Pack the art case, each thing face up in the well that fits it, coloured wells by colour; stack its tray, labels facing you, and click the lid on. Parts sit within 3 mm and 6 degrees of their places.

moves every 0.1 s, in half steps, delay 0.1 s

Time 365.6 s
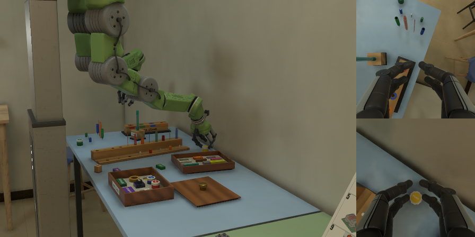C512 R536628723528582550587500451011t518487647i518514647m482521649r482480648e468552638 L430596811473595484434494575011t518513647i518486647m482474647r482528647e420541748

hold
R501496492
R505488483
R513468459502498498500
R521450434503496496500
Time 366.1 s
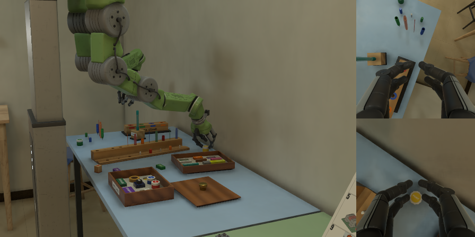C512 R537626720528582550587500451010t518487647i518513647m482521649r482480649e466552635 L430596811473595484434494575011t518513647i518486647m482474647r482528647e420541748

R531434410501496494500
R535428394501496492500
R538438389501494492500e480502450 Le502498502
R540454387501494494500
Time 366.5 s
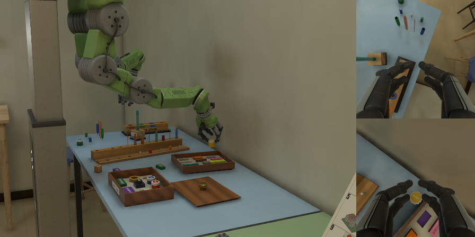C512 R544611698531579552589496454010t518487647i518513647m482521649r482480649e461552623 L429596811473595484434494575011t518513647i518486647m482474647r482528647e420541748

R540474387501494494500
R541490385503496494500
R541496385503496494500
R539498385501494492500
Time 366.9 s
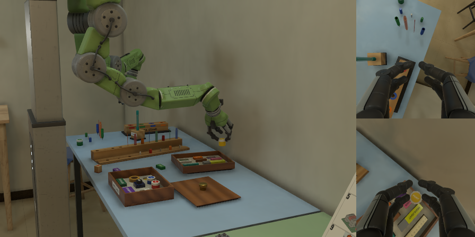C512 R552608677532577555590494457010t518487647i518513647m482521649r482480649e460553616 L430596811473595484434494575011t518513647i518486647m482474647r482528647e420541748

R538500387501494492500
R538500391501496494500
R531500404501496494500
R527500421
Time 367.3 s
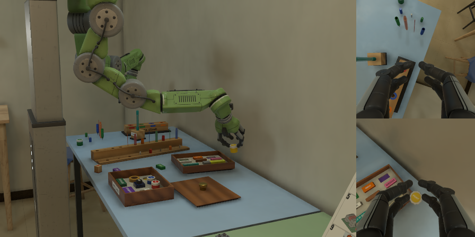C512 R561608651533574558592489461010t518487647i518513647m482521649r482480649e463553611 L430596811473595484434494575011t518513647i518486647m482474647r482528647e420541748

R516500450500498498500
R508500475
R502498490
hold
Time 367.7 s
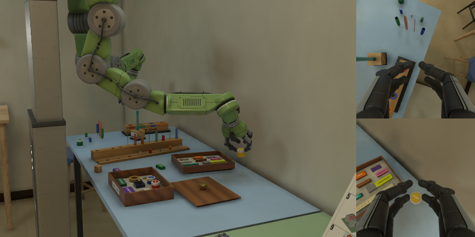C512 R564608644533574559592488462010t518487647i518513647m482521649r482480649e466553610 L430596811473595484434494575011t518513647i518486647m482474647r482528647e420541748

hold
hold
hold
B495501500
B486503500
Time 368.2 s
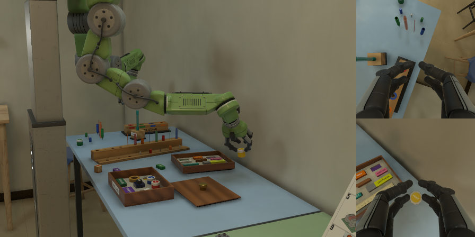C512 R564608644533574558592488462010t518487647i518513647m482521649r482480649e465553610 L430596811473595484434494575011t518513647i518486647m482474647r482528647e420541748

B475505500
B465507500
B455508501
R492494497 B448509501
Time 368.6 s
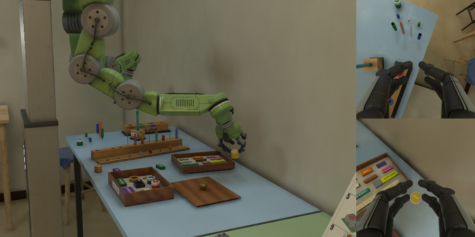C512 R552608642533574558592489462010t518487647i518513647m482521649r482480649e451553607 L418596809473595484434493575011t518513647i518486647m482474647r482528647e405541745

B442511500
B438512500
B435512501
B433512501
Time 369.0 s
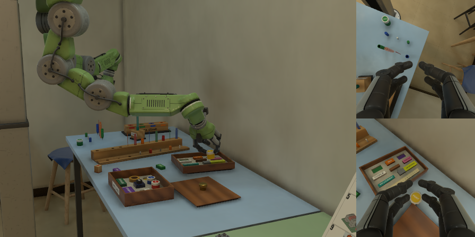C512 R526608637533574558592488462010t518487647i518513647m482521649r482480649e425553601 L392596803473595484434494575011t518513647i518486647m482474647r482528647e379541740

B433513500
B435513500
B439512501
B444510501
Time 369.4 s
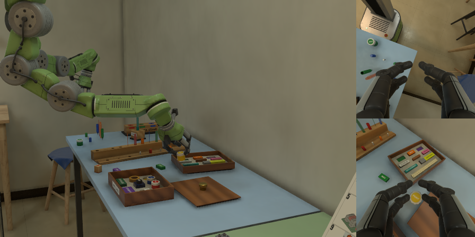C512 R498608631533574558592488462010t518487647i518513647m482521649r482480649e397553595 L363596797473595484434494575011t518513647i518486647m482474647r482528647e351541734

B451509500
B459508500
B468506500
B478504500
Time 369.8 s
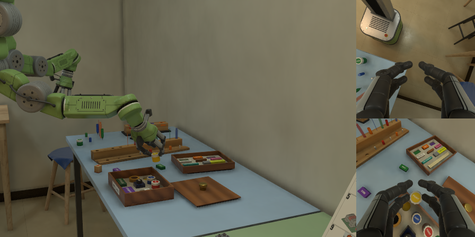C512 R478607627533574558592488463010t518487647i518513647m482521649r482480649e379553591 L343596793473595484434494575011t518513647i518486647m482474647r482528647e333541730

B488502500
hold
hold
hold
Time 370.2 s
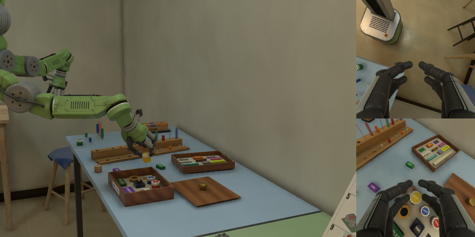C512 R474608626533574558592488463010t518487647i518513647m482521649r482480649e376553591 L339596792473595484434494575011t518513647i518486647m482474647r482528647e330541729

hold
hold
hold
hold
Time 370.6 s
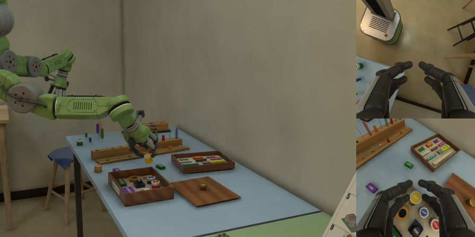C512 R474608626533574558592488463010t518487647i518513647m482521649r482480649e376553591 L339596792473595484434494575011t518513647i518486647m482474647r482528647e330541729

hold
hold
R499512496
R497522493500502500500 L498498498
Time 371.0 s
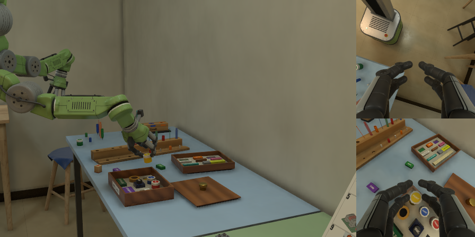C512 R474609626533574558592488463010t518487647i518513647m482521649r482480649e376553591 L339596792473595484434494575011t518513647i518486647m482474647r482528647e330541729

R497524493
R497518495
R498512498
hold
